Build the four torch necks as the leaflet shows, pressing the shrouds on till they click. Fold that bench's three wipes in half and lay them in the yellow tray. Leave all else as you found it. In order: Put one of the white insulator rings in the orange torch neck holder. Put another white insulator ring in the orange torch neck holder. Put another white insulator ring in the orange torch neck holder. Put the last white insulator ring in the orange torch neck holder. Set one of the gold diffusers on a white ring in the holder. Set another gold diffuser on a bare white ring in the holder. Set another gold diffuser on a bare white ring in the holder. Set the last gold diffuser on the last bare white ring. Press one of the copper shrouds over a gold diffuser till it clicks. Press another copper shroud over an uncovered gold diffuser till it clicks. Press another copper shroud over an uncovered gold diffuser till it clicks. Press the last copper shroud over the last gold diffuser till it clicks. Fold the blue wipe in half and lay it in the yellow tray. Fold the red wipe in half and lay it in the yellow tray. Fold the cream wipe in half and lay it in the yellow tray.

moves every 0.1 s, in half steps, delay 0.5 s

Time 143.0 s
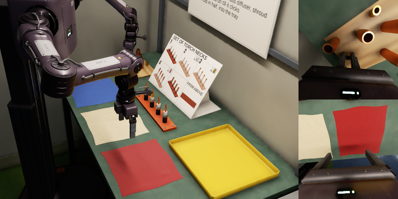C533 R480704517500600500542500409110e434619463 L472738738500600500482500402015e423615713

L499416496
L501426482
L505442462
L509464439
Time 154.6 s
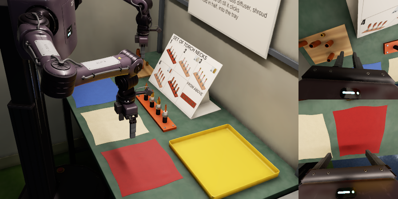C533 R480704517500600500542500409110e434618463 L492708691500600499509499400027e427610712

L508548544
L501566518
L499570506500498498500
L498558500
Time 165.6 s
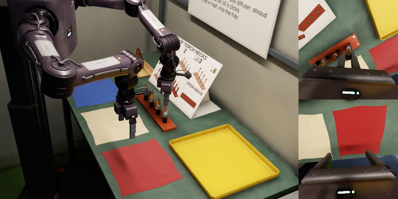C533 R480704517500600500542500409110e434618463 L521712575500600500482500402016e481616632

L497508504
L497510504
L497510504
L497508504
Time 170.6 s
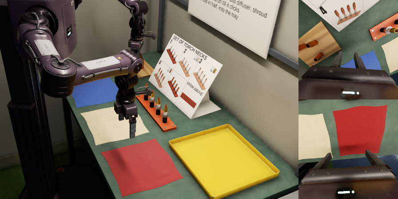C533 R480704517500600500542500409110e434618463 L484706669500600499482500402037e431610711

L470504586e455508500
L477518573e474506499
L483540550e496502499
L489556526
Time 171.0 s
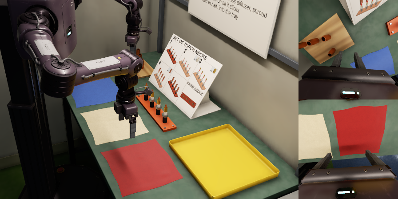C533 R480704517500600500542500409110e434618463 L478707689500600499482500402037e415611715

L494562509
L498554500
L498536498
L496524499
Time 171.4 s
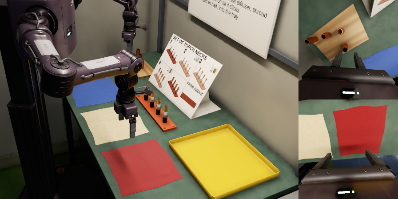C533 R480703517500600500542500409110e434618463 L472711707500600499482499402037e405612715

L496522499
L496524497
L498522498
L500520498
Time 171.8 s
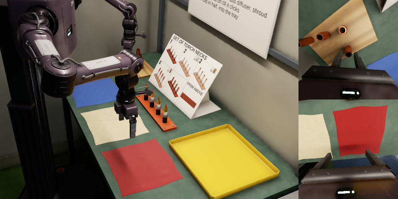C533 R480704517500600500542500409110e434618463 L472725709500600500482500402037e411612715

L500518498
L496514499
L496508497
L498502498
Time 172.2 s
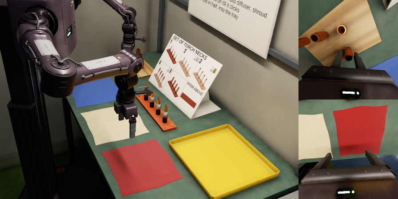C533 R480703517500600500542500409110e434618463 L471730709500600500483500402037e413612715

hold
hold
hold
hold
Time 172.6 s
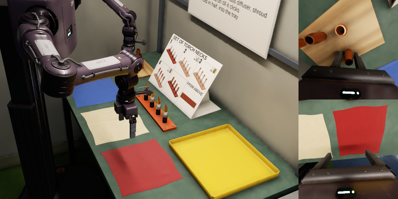C533 R480704517500600500542500409110e434618463 L471734709500600500482500402037e417613715

L499498496
hold
L499496496
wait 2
L498498500500500500497
hold
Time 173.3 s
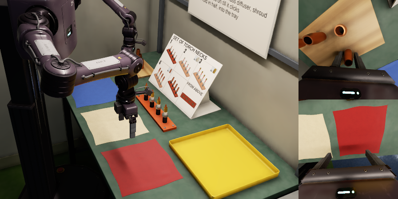C533 R480704517500600500542500409110e434618463 L472734709500600500482500402037e417613714

hold
hold
L498498498500500500497
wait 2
L498498498500500500497
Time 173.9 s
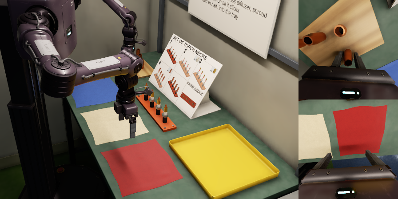C533 R480704517500600500542500409110e434618463 L472734709500600500482500402034e417613714

hold
L496498497500500500497
hold
L498498500500500500497
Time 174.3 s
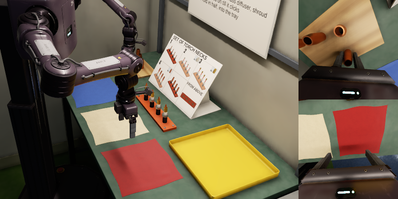C533 R480704517500600500542500409110e434618463 L472734708500600500482500402031e417613714

hold
hold
hold
L498490498
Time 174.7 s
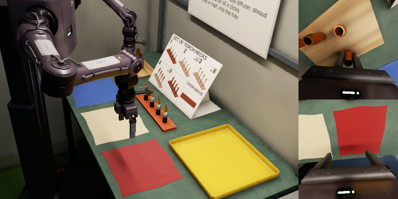C533 R480704517500600500542500409110e434618463 L472734708500600500482500402026e417613714

L498476498
L498456500
L496438499
L496422497
L499416496
L502422486
